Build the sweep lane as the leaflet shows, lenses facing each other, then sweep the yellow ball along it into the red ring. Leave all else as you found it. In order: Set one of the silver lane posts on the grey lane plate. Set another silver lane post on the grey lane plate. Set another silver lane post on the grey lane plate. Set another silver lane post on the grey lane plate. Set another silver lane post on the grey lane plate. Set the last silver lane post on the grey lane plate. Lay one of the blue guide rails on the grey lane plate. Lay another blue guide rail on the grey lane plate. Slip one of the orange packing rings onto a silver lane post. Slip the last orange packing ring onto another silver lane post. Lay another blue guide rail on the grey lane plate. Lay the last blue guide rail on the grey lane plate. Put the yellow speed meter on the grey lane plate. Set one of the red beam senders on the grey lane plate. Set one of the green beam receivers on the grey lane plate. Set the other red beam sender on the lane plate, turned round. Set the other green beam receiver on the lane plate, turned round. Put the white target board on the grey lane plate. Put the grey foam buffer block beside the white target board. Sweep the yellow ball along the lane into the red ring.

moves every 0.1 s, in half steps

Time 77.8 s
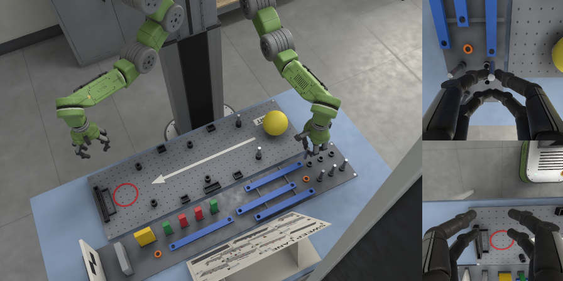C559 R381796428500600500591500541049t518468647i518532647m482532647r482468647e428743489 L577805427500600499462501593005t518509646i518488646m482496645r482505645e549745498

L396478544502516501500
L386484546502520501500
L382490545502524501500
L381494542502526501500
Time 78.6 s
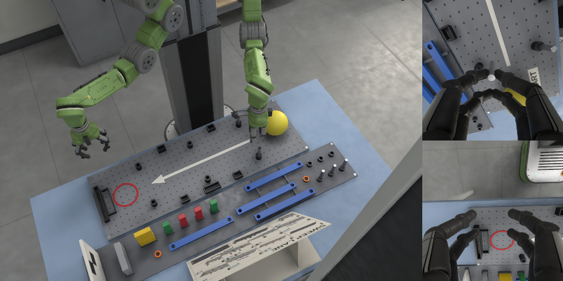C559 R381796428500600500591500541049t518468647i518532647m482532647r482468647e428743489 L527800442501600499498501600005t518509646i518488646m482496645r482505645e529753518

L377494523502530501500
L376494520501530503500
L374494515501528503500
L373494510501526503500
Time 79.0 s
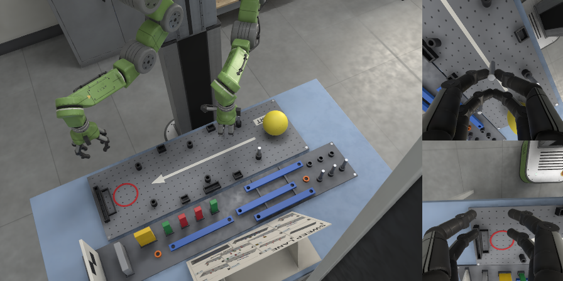C559 R381796428500600500591500541049t518468647i518532647m482532647r482468647e428743489 L500799446501600500519500598005t518509646i518488646m482496645r482505645e522752519

L375496507501524503500
L378502506499520502500
L387512505499516502500
L404520504499512502500
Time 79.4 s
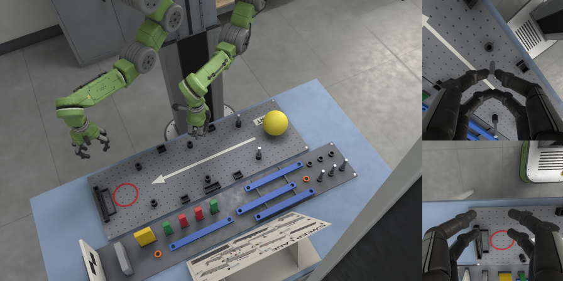C559 R381796428500600500591500541049t518468647i518532647m482532647r482468647e428743489 L475801446501600500533499594005t518509646i518488646m482496645r482505645e513751513

L440530502499508502500
L475534502
L494524504
L501506503498500504500
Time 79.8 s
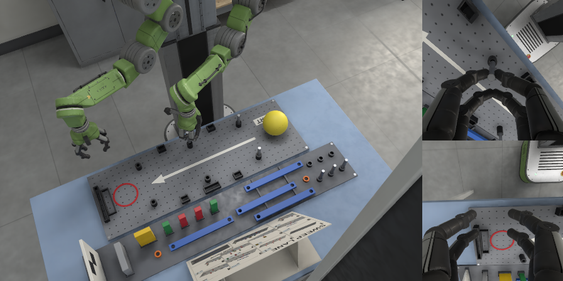C559 R381796428500600500591500541049t518468647i518532647m482532647r482468647e428743489 L469807446501600500535500594005t518509646i518488646m482496645r482505645e509753511

hold
hold
L499500502
L499502502
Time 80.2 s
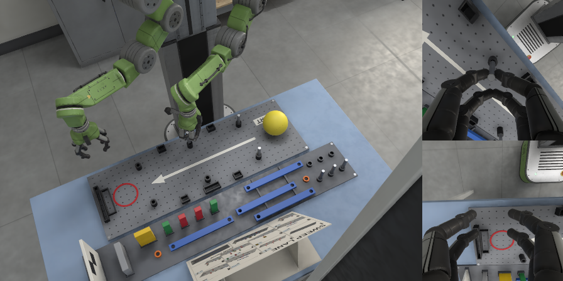C559 R381796428500600500591500541049t518468647i518532647m482532647r482468647e428743489 L469807446500600500535500594005t518509646i518488646m482496645r482505645e509753511

L501506503
L501506503
L501504503
L501504503
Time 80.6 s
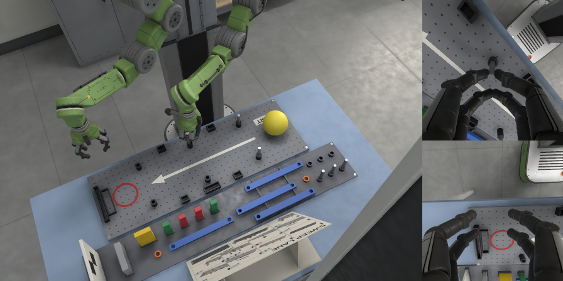C559 R381796428500600500591500541049t518468647i518532647m482532647r482468647e428743489 L469808446500600500535500594005t518509646i518488646m482496645r482505645e509753512

L501506503
L501508503
L501508503
L501510503
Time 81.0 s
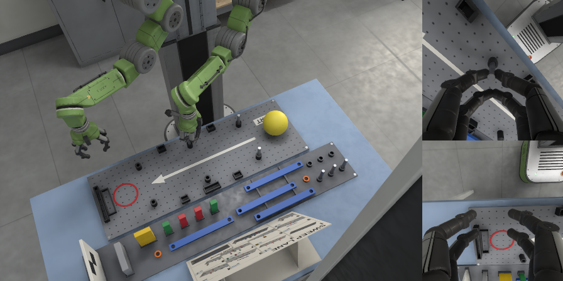C559 R381796428500600500591500541049t518468647i518532647m482532647r482468647e428743489 L469810446500600500535500594005t518509646i518488646m482496645r482505645e510754512

L501510503
L501510503
L501510503
L501510503
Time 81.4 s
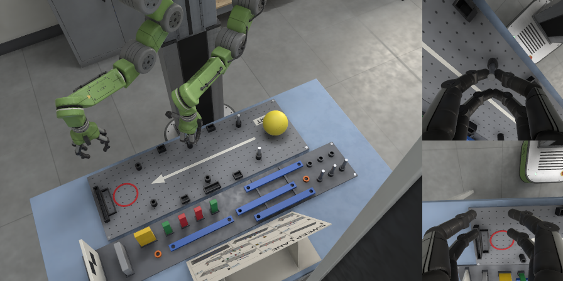C559 R381796428500600500591500541049t518468647i518532647m482532647r482468647e428743489 L469813446500600500535500594005t518509646i518488646m482496645r482505645e510755512

L501510503
L501510503
L501506503
hold
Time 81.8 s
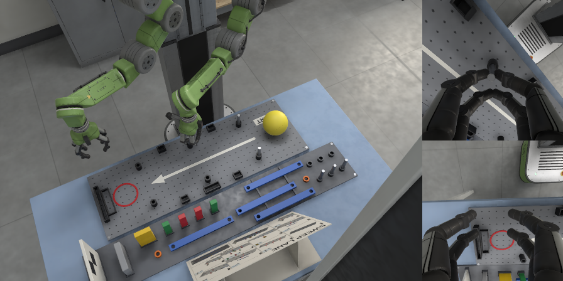C559 R381796428500600500591500541049t518468647i518532647m482532647r482468647e428743489 L469815446500600500535500594005t518509646i518488646m482496645r482505645e510755512

hold
Lt500483491i500527486m500524486r500476486
Lt500495498i500509497m500508497r500492497
Lt500501500i500499500m500499500r500501500
Lt500501500r500501500
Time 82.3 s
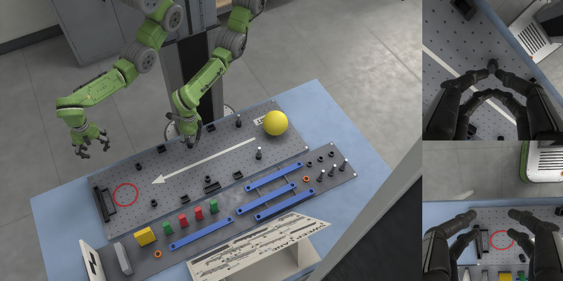C559 R381796428500600500591500541049t518468647i518532647m482532647r482468647e428743489 L469815446500600500535500594009t518511646i518486646m482494646r482507646e510755512

L501502503t500501499i500498499m500499499r500501499
Lt500502499i500498499m500498499r500502499
Lt500506500i500494500m500492500r500507500
Lt500507501i500494501m500490501r500508501
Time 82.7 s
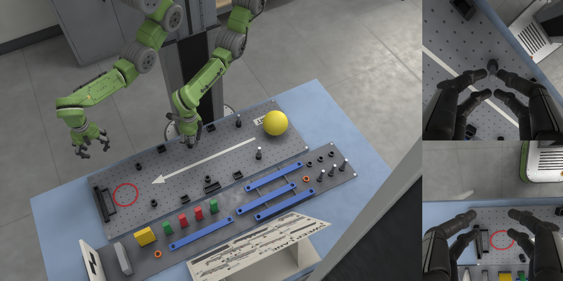C559 R381796428500600500591500541049t518468647i518532647m482532647r482468647e428743489 L469815446500600500535500594017t518515646i518482646m482490645r482511645e510755512

Lt500504501i500497501r500507501
Li500501501m500495501r500505501
Li500502500
hold
Lm500499500
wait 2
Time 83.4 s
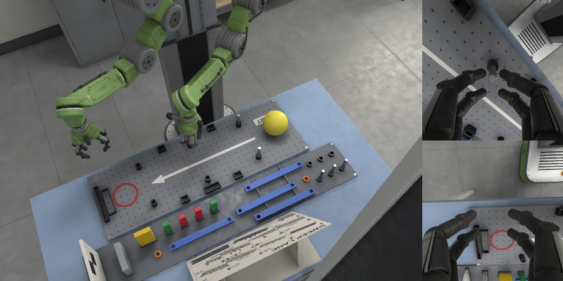C559 R381796428500600500591500541049t518468647i518532647m482532647r482468647e428743489 L469815446500600500535500594020t518518647i518482646m482482646r482518646e510755512

L502474501
L504450502t500501500i500499500m500499500r500501500
L520446498
L542458494501500498500
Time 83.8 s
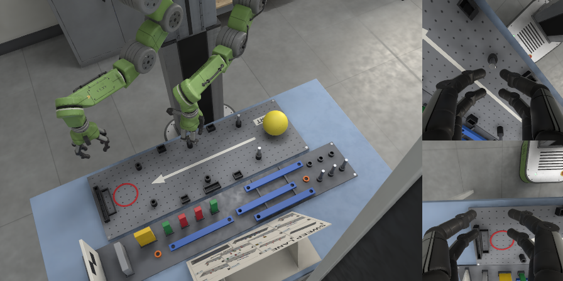C559 R381796428500600500591500541049t518468647i518532647m482532647r482468647e428743489 L472806445500600499535501594021t518518647i518481646m482482646r482518646e510754512

L572468485500500496500m500499500
L600478480498500495500
L616486479499500493500
L620492476499500493500
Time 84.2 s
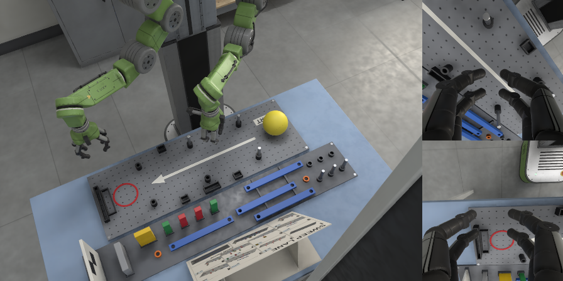C559 R381796428500600500591500541049t518468647i518532647m482532647r482468647e428743489 L493802441503600498535500594022t518519647i518481647m482481646r482519646e517753513

L620496476498500490500
L622496475496500489500
L621498477496500489500
L622496475496500489500
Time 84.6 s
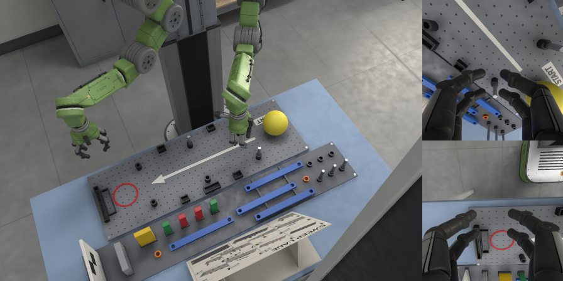C559 R381796428500600500591500541049t518468647i518532647m482532647r482468647e428743489 L516802436508600496535501594022t518519647i518481647m482481646r482519646e524753513

L622496475497500488500
L620496476497500488500e528490486
L620498476496500489500e530490482
L620498476494500489500e530494480
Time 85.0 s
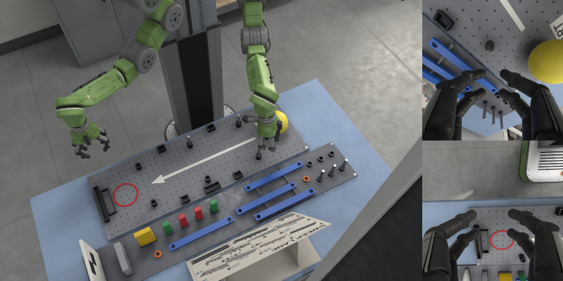C559 R381796428500600500591500541049t518468647i518532647m482532647r482468647e428742489 L545801430516599494535500594022t518519647i518481647m482481646r482519646e530751510

L621498477495500487500e532496477
L622496475495500487500e533492475
L622496475496500489500
L620496476496500489500
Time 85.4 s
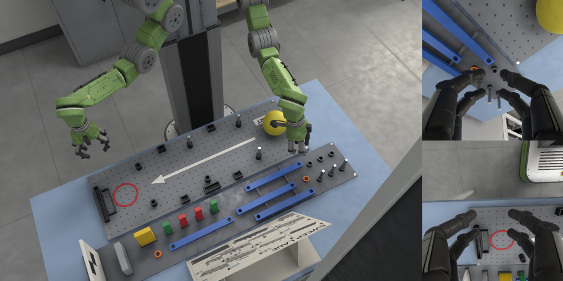C559 R381796428500600500591500541049t518468647i518532647m482532647r482468647e428743489 L571801424523597492535500594022t518519647i518481647m482481646r482519646e538750505

L620496474496500489500
L620498474495500491500
L622500475495500491500
L620504476495500491500
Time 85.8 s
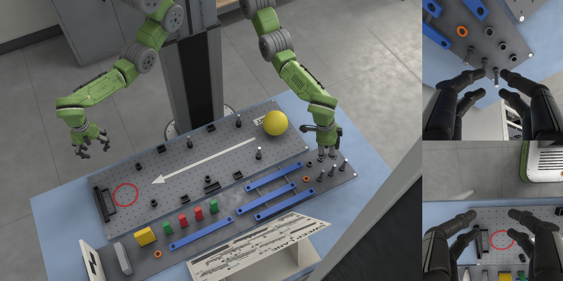C559 R381796428500600500591500541049t518468647i518532647m482532647r482468647e428743489 L597801419529595490535499594022t518519647i518481647m482481646r482519646e548746497

L610512478
L593520482495500496500
L560528487
L527532494
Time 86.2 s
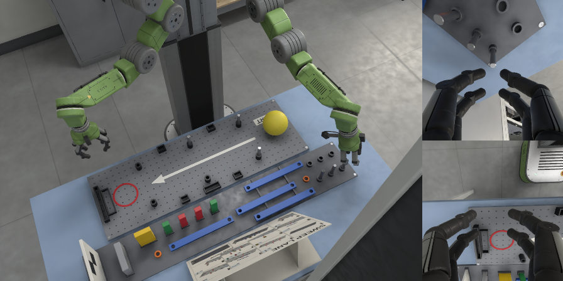C559 R381796428500600500591500541049t518468647i518532647m482532647r482468647e428743489 L614805415531594489535500594022t518519647i518481647m482481646r482519646e558741491

L504522500
hold
hold
L500498500
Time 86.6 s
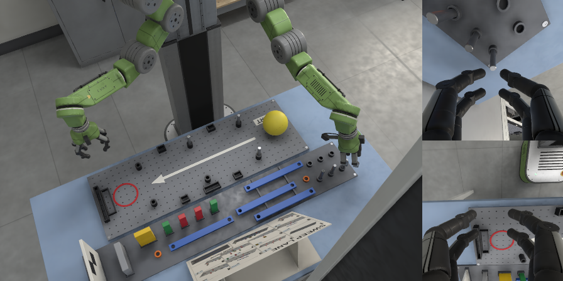C559 R381796428500600500591500541049t518468647i518532647m482532647r482468647e428743489 L614808415531594488535500594022t518519647i518481647m482481646r482519646e558741491

hold
hold
L499514502
L498526504501500498500
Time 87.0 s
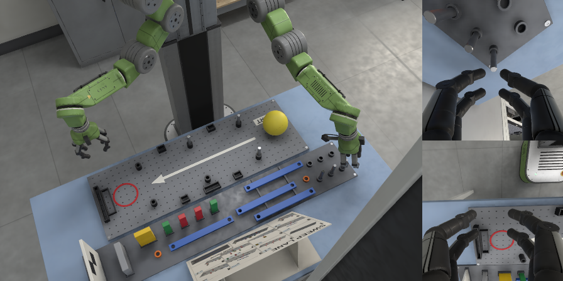C559 R381796428500600500591500541049t518468647i518532647m482532647r482468647e428743489 L614810415532594488535500594022t518519647i518481647m482481646r482519646e558741490

L498530504
L499524502
L499514502
hold
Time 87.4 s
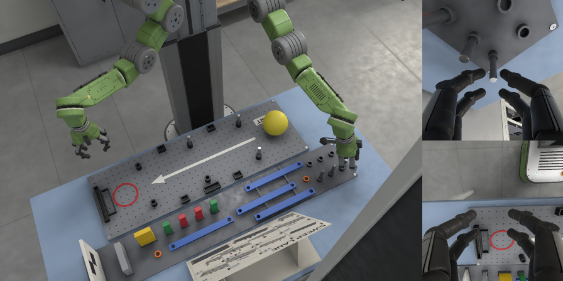C559 R381796428500600500591500541049t518468647i518532647m482532647r482468647e428743489 L614815415532594489535499594022t518519647i518481647m482481646r482519646e558741489

hold
Lt500497500i500503500m500502500r500498500
Lt500495500i500505500m500504500r500495500
Lt500495500m500504500
Lt500495500i500505500m500505500r500495500
Lt500495500i500505500m500505500r500495500
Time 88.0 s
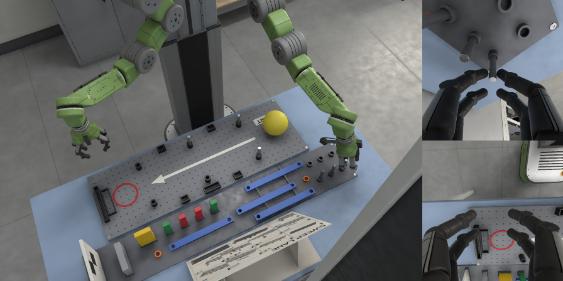C559 R381796428500600500591500541049t518468647i518532647m482532647r482468647e428743489 L614815415532594488535500594011t518513647i518486647m482485646r482514646e558742490

Lt500495500i500505500m500505500r500495500
Lt500500499i500500499m500505500r500495500
Lt500501499i500500499m500505500r500495500
Lm500505500r500495500
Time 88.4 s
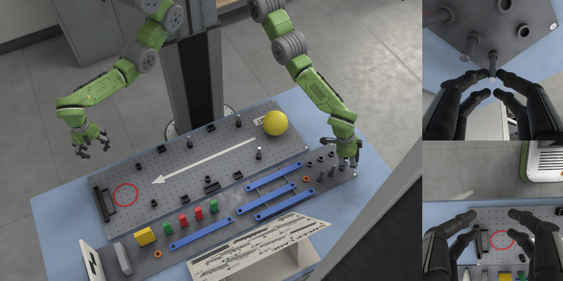C559 R381796428500600500591500541049t518468647i518532647m482532647r482468647e428743489 L614814415532594488535500594010t518512647i518486647m482490647r482509647e558742490

Lm500505500r500496500
Lt500494498i500508497m500507497r500493497
Lt500484493i500522490m500520488r500479488
Lt500476487i500534480m500532478r500468477
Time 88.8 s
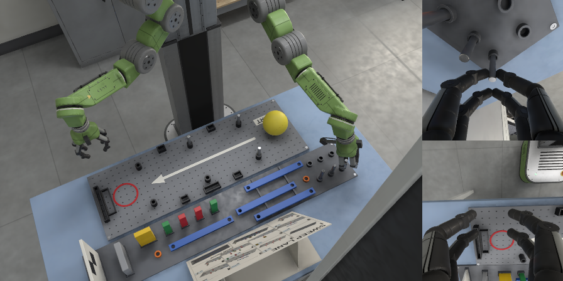C559 R381796428500600500591500541049t518468647i518532647m482532647r482468647e428743489 L614815415532594488535500594007t518511646i518488646m482494646r482505646e558742490

Lt500475486i500535478m500533476r500466475
Li500535478m500533477
Lr500467477
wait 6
L499478502
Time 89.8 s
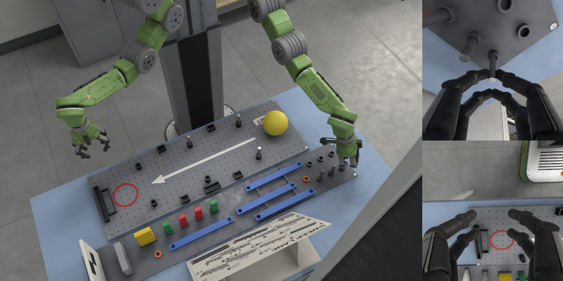C559 R381796428500600500591500541049t518468647i518532647m482532647r482468647e428743489 L614815415532594488535500594005t518510646i518489646m482495645r482504645e558742490

L498458504
L491446505499502502500
L480442506500504500500
L448442508500506500500
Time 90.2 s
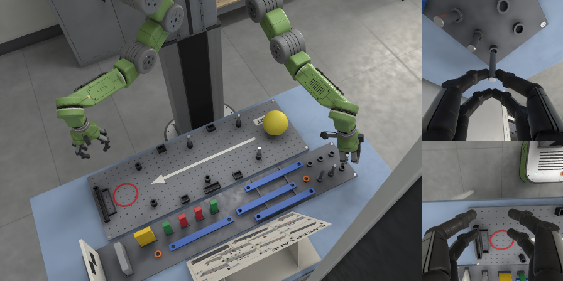C559 R381796428500600500591500541049t518468647i518532647m482532647r482468647e428743489 L612804415532594487536500593005t518510646i518489646m482495645r482504645e556742492

L416448512500510500500
L394462513502514501500
L381474513502518501500
Re500502500 L374484513502520501500e445514535
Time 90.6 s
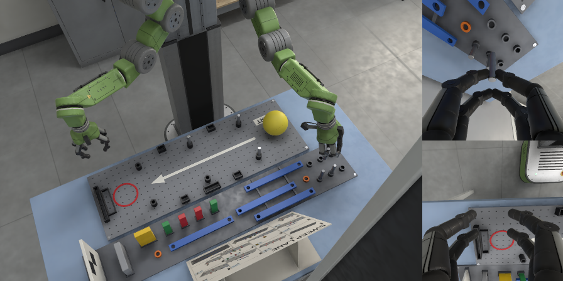C559 R381796428500600500591500541049t518468647i518532647m482532647r482468647e428743489 L591795417531594484546500589005t518510646i518489646m482495645r482504645e546747499

L375490511502522501500
L374496508502524501500
L373502506502526501500
L375502502499526502500
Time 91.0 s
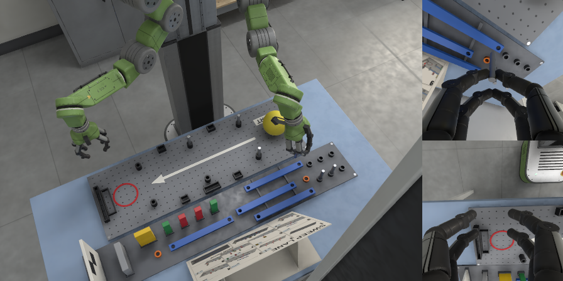C559 R381796428500600500591500541049t518468647i518532647m482532647r482468647e428743489 L568794418528594480558500581005t518510646i518489646m482495645r482504645e535750506

L374502499501526503500
L373502495502528501500
L375502491500528500500
L376504490499526502500
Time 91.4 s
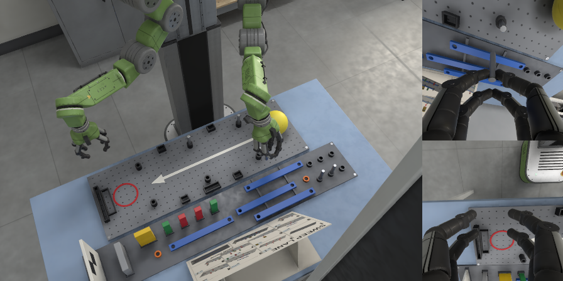C559 R381796428500600500591500541049t518468647i518532647m482532647r482468647e428743489 L537795416524594474575499566005t518510646i518489646m482495645r482504645e527751508

L377502486499526502500
L377502481501524503500
L378502480501522503500
L379504478499520502500
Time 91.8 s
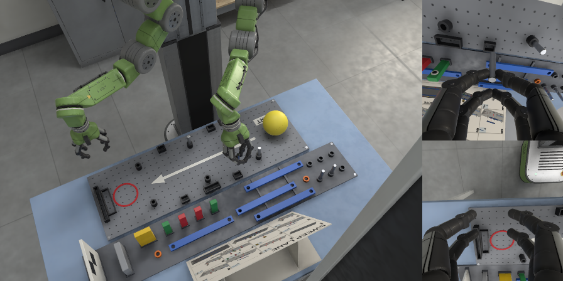C559 R381796428500600500591500541049t518468647i518532647m482532647r482468647e428743489 L510796412519594471585499552005t518510646i518489646m482495645r482504645e519749503

L381510477499518502500
L390518476499516502500
L408526480499512502500
L444534489
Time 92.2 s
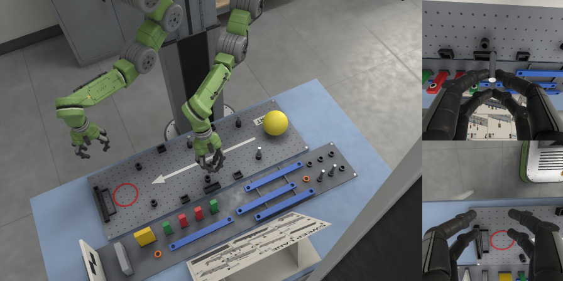C559 R381796428500600500591500541049t518468647i518532647m482532647r482468647e428743489 L487800406515594470591499542005t518510646i518489646m482495645r482504645e508745496

L477536497
L497524501
hold
hold
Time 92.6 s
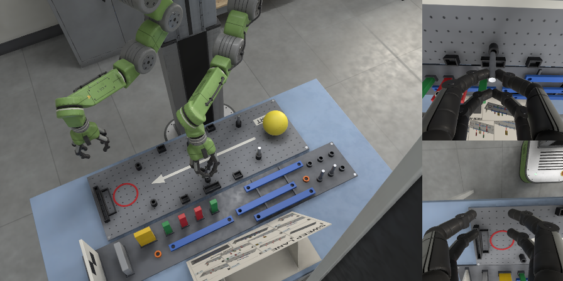C559 R381796428500600500591500541049t518468647i518532647m482532647r482468647e428743489 L484805405515594469591500542005t518510646i518489646m482495645r482504645e507745495

L500498504499502502500
hold
hold
L502498501
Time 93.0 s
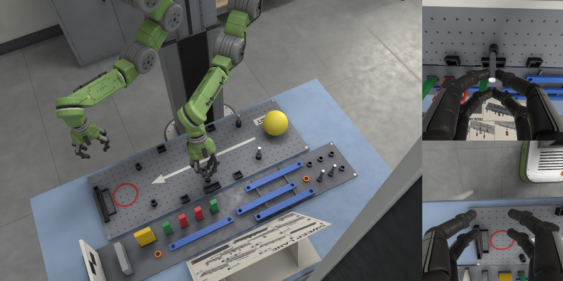C559 R381796428500600500591500541049t518468647i518532647m482532647r482468647e428743489 L484805405514594469591500541005t518510646i518489646m482495645r482504645e507746495

L504502502
L504506500
L504508502
L501504503
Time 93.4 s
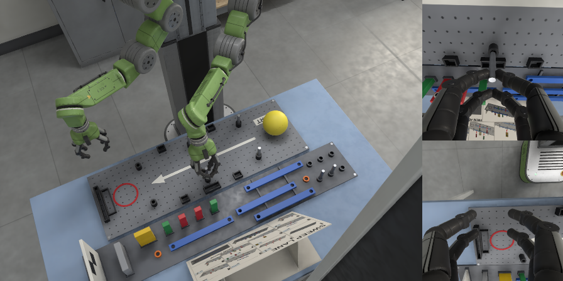C559 R381796428500600500591500541049t518468647i518532647m482532647r482468647e428743489 L484806405514594469591500541005t518510646i518489646m482495645r482504645e507746495

L500504504
L501504503
L501508503
L501508503
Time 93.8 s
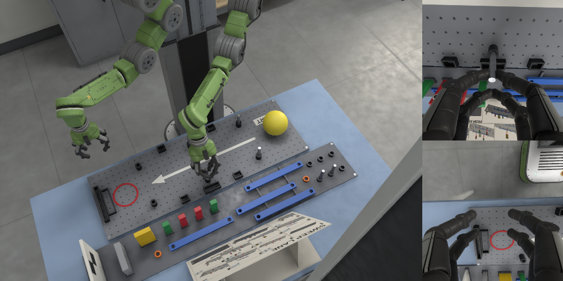C559 R381796428500600500591500541049t518468647i518532647m482532647r482468647e428743489 L484808405514594469591500541005t518510646i518489646m482495645r482504645e507746495

L501510503
L501510503
L501510503
L501508503
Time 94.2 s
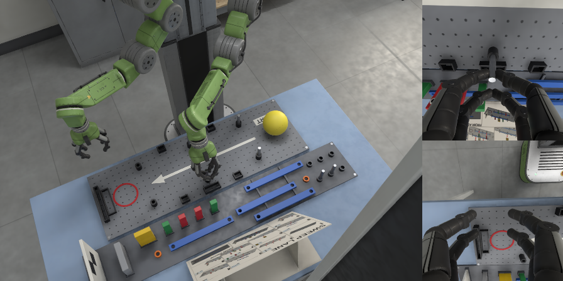C559 R381796428500600500591500541049t518468647i518532647m482532647r482468647e428743489 L484811405514594469591500541005t518510646i518489646m482495645r482504645e507747495

L501508503
L501508503
L501508503
L501506503
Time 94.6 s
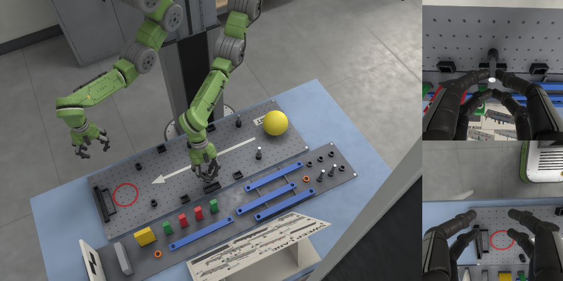C559 R381796428500600500591500541049t518468647i518532647m482532647r482468647e428743489 L484813405514594469591500541005t518510646i518489646m482495645r482504645e507747495

hold
L500500504
hold
L501500503
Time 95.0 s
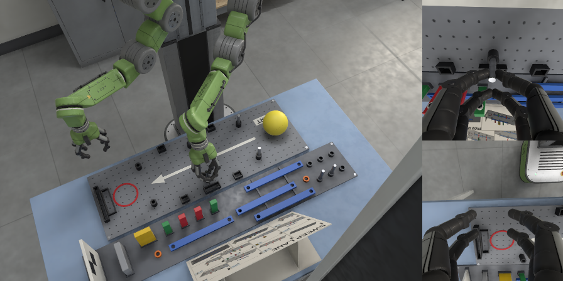C559 R381796428500600500591500541049t518468647i518532647m482532647r482468647e428743489 L484813405514594469591500541005t518510646i518489646m482495645r482504645e507747495

Lt500487494i500519491m500518490r500482490
Lt500499500i500501500m500501500r500499500
Lt500501500i500499500m500499500r500501500
Lt500501500i500499500m500499500r500501500
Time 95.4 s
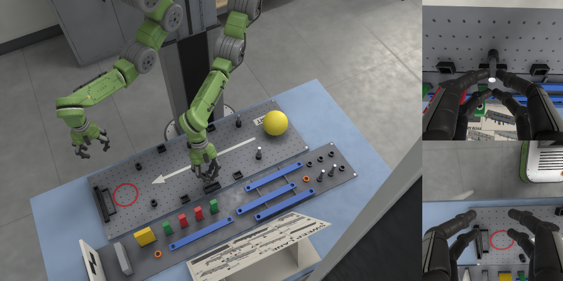C559 R381796428500600500591500541049t518468647i518532647m482532647r482468647e428743489 L484813405514594469591500541009t518512646i518487646m482493646r482507646e507747495

Lt500502499i500499499m500499499r500501499
Lt500502499i500498499m500498499r500502499
Lt500507500i500494500m500491500r500509500
Lm500491501r500510501
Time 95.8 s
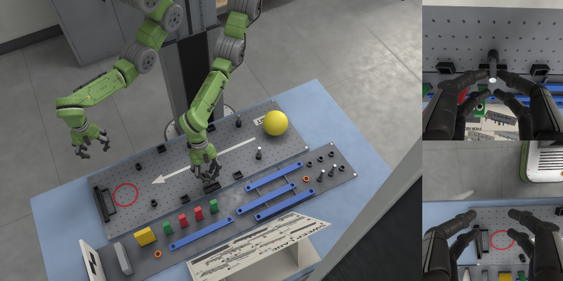C559 R381796428500600500591500541049t518468647i518532647m482532647r482468647e428743489 L484814405514594469591500541018t518517646i518483646m482488645r482512646e507747495

Lt500503501i500497501m500492501
Li500500501m500496501
hold
Lr500501500
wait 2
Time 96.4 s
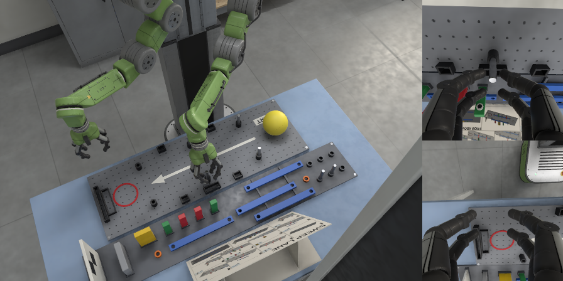C559 R381796428500600500591500541049t518468647i518532647m482532647r482468647e428743489 L484814405514594469591500541020t518518647i518482647m482482647r482518646e507747495

L501472503t500501500i500499500m500499500r500501500
L505448502
L523444501r500501500
L549456504m500499500
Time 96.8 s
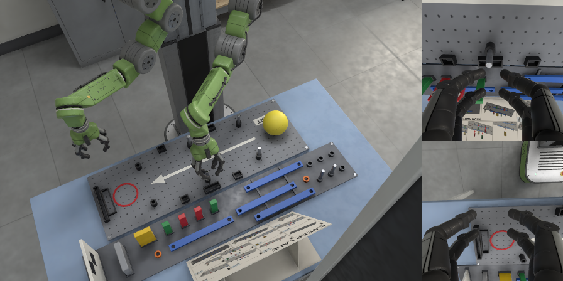C559 R381796428500600500591500541049t518468647i518532647m482532647r482468647e428743489 L487805405513594469591501541022t518519647i518481647m482482647r482518646e509747496

L583468504
L614478504
L630488502
L634494504
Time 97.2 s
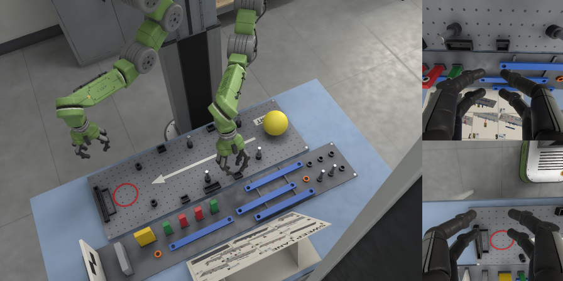C559 R381796428500600500591500541049t518468647i518532647m482532647r482468647e428743489 L511801406513594469591501541022t518519647i518481647m482481647r482519646e518750500

L631496505
L632496503
L630498502
L631498505
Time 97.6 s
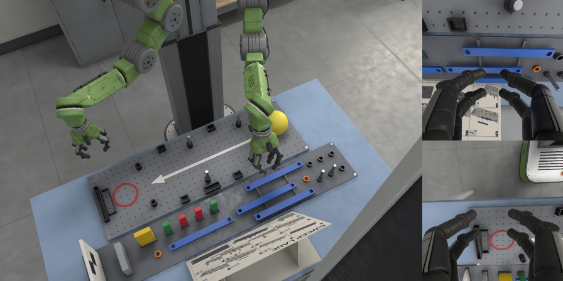C559 R381796428500600500591500541049t518468647i518532647m482532647r482468647e428743489 L540800406513594469591501541022t518519647i518481647m482481647r482519646e529751502

L631498505
L631496505499498497500
L631498505
L631498505
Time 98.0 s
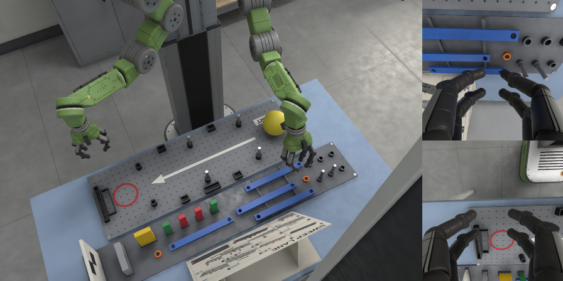C559 R381796428500600500591500541049t518468647i518532647m482532647r482468647e428743489 L568800407514594469591501541022t518519647i518481647m482481647r482519646e539750501

L631498505
L629502504
L620512504
L605522504
